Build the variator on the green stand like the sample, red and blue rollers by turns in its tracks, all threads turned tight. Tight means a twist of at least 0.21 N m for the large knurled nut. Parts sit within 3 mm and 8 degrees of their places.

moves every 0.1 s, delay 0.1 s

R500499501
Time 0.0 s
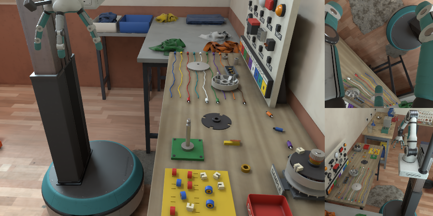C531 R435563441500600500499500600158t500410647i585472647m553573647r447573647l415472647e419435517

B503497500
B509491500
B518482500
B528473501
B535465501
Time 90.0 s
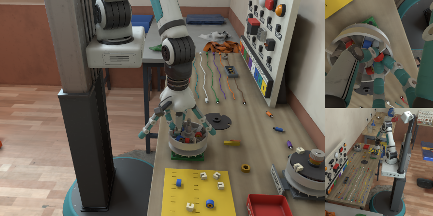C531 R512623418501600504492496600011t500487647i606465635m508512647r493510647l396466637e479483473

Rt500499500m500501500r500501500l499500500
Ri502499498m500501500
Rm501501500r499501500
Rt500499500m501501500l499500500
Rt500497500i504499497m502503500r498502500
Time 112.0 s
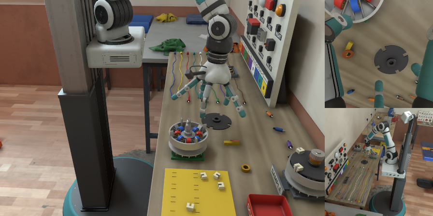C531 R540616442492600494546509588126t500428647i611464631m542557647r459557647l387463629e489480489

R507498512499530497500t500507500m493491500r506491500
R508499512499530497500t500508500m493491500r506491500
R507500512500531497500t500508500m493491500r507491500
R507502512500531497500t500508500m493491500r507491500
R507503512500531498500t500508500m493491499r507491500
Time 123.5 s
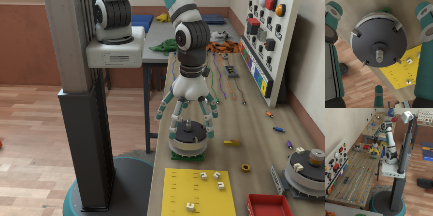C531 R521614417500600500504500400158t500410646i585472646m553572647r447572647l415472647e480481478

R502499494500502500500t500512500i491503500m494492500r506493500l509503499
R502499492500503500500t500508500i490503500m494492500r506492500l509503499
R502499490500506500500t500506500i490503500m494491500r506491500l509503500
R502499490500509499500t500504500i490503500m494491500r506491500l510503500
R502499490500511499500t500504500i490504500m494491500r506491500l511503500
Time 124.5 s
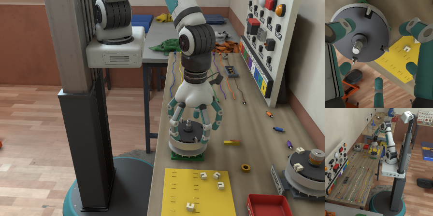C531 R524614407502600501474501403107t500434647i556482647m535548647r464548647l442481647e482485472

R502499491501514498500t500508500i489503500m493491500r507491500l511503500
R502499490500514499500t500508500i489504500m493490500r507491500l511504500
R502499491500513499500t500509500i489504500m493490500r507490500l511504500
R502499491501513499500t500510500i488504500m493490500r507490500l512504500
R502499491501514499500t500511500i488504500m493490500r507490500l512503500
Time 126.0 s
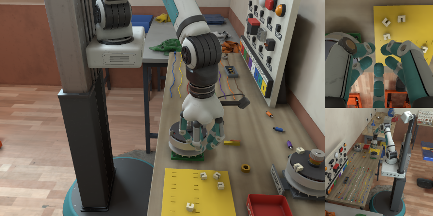C531 R528615390509600502413509451022t500477646i517494645m510514645r490514645l483494645e484493462

R501506494501513499500t500505498i495502497m497496497r503496497l505502497
R501508495501513499500t500500501i503500501m502503501r498503501l498499501
R501509495501512499500t500500501i501500500m500501500r499501500l499500500
R501510497501509499500i505498503m503505503r497504503l495499503
R500510499501507499500
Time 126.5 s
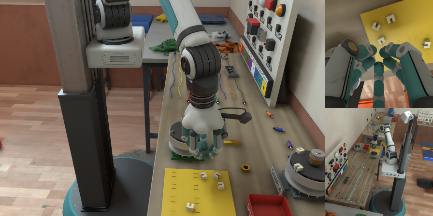C531 R529619386511599502404511474019t500480646i516495645m510513645r490513645l485495645e485497458

R500508500
R499507500500502500500
R499505500
R499503501
R500501501
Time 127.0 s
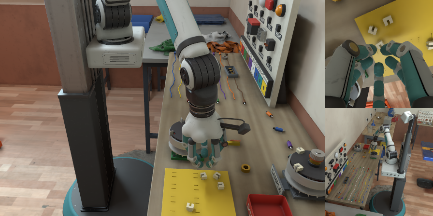C531 R530624385512599503403512481023t500480647i518494647m511516647r489515647l482494647e486500456

hold
hold
R499499501
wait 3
R499499502
hold
hold
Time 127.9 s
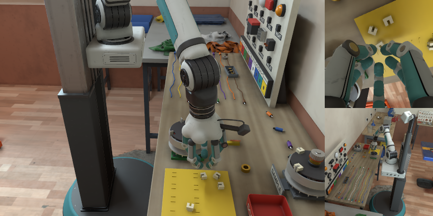C531 R530625385512599503403512481023t500480647i518494647m511516647r489515647l482494647e486500456

hold
R499507501
R499516501
R500521501
R500521500
R499519501
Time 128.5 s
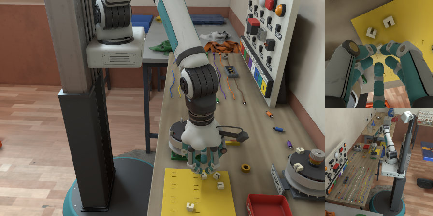C531 R530631385512599503403512481023t500480647i518494647m511516647r489515647l482494647e487503453

R499514501t500502500i498501500m499498500r501498500l502500500
R499508501t500505500i495502500m497495500r503495500l505501500
Rt500505500r504495500
R499500502t500505500i494502500m496495500r504496500l505502500
Rt500501499i497501499m498498499r502499499l502501499
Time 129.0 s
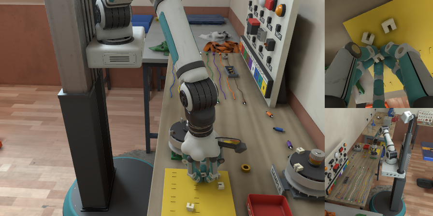C531 R530638385512599503403512481015t500484647i515495647m509513647r491512647l485495647e488507451

Rt500506497i491503495m495493495r505493495l509503495
Rt500511493i484505489m491487490r508487490l515505490
Rt500513492i481506487m490484488r510484488l519506487
Rm491485489r509485489l519505488
Ri482505489m492486490r508486490
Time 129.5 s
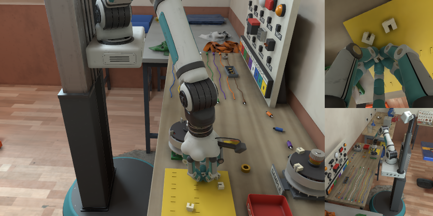C531 R530638385512599503403512481010t500486646i514496646m507511646r493511646l486496646e488507451

Rl518504489
R499497501
R499487501
R498476503500499499500
R492465510499497499500i482504489r507486491
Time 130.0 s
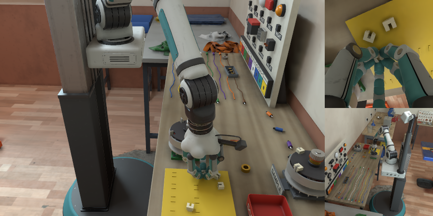C531 R530635386512599503403512481010t500486646i514496646m507511646r493510645l486496646e488506452

R486459518499496500500
R480462527500496500500
R474470534501495500500
R471476537501494499500m493486491r506485491l518504489
R472479538500495499500
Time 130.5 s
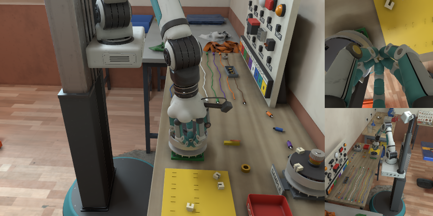C531 R519616399513599503405513473010t500486646i513496646m507511646r493510646l486496646e480489465

R475484533500496500500
R480491527
R488502517
R494511508501499500500
R498509502t500513492i481503488m494486491r506486491
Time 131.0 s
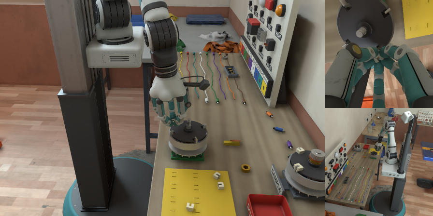C531 R509612413513599503406514468010t500486646i513496646m507511646r493510646l486496646e472479478

hold
hold
hold
R500505501
R500511501500500501500t500513493i481504488m495486492r505486491l519503488
R500511501
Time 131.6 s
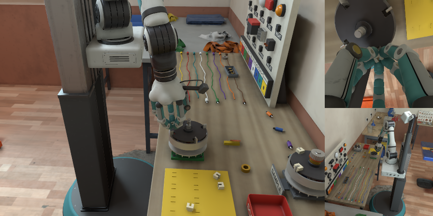C531 R509615413513599504406514468010t500486646i513496646m507510646r493510646l486496646e472480476

R500508500
R499505501
R498503501499501499500
R499503501m495487492r504486492
R499503500500500500500
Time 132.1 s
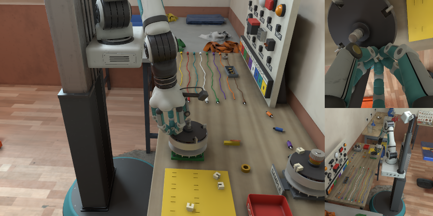C531 R509619413513599504406513468010t500485646i513495646m507510646r493510645l486495646e473482473

hold
hold
R500500501
Rt500514492m496487493r504487493
hold
hold
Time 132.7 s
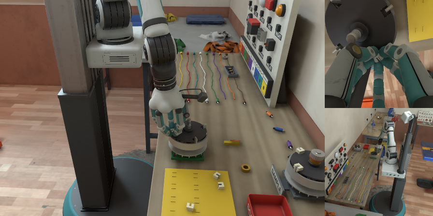C531 R508620413513599504406513468010t500485646i513495646m507510646r492509646l486495646e474482473

hold
R501500501
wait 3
Rt500507496i490502494m498493496r502493496l510502494
R500501500t500499500i499500500m500499500r500499500l501500500
Ri501500500m500501500r500501500l499500500
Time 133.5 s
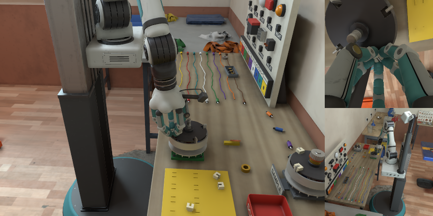C531 R509620413513599504406513468011t500485646i514495646m507510646r492510646l486495646e474482473

Rm500501500r500501500
Rt500500499i501500499m501500499r499501499l500500499
Rt500499499m501500499l499500499
Rt500497500i503499500m503502500r498502500l497499500
Rt500497500i503499500m503503500r498502500
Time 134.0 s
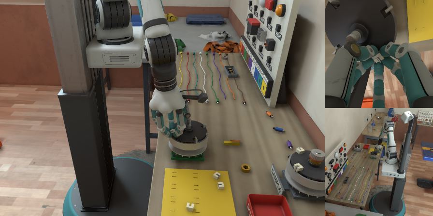C531 R509621413513599504406513468015t500483646i516495646m508512646r491512646l484494646e474482472

R499498501t500498500i503499500m502502500l497499500
R499496501t500501500i501499500l497499500
Rt500501500l498499500
R500498501m501501500r499501500l500500501
Rt500499500r499502500
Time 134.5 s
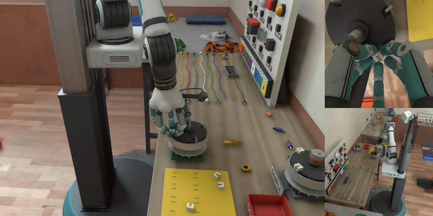C531 R509620413513599504406513468020t500481646i518494646m511514646r489514646l480493646e474482473

Ri501500500l501501500
R500497501r500501501
R500487500
R501478499
R507482492500502500500
R514493484500503500500
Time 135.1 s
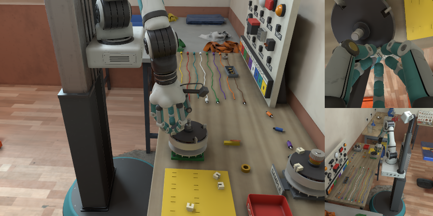C531 R509615412513599504406513468023t500480646i519494646m511515646r489516647l481494646e472480476

R524504472500506501500
R532511463500510501500
R536515459500512500500
R537516459500512500500
R536515459500511500500
